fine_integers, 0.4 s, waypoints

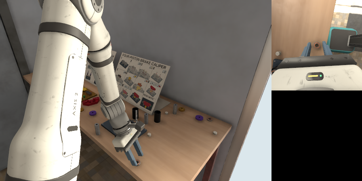R 401 74 34, 8 -41 -91, -98 -18 0, 40. Base. Camera 46 -217 571, 68 56 -47, 63 -78 -1
40134,7374,3392,21694,-18100,4783,3989,0,0,0

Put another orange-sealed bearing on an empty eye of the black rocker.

40243,7429,1776,21697,-18089,4786,3989,8,0,6
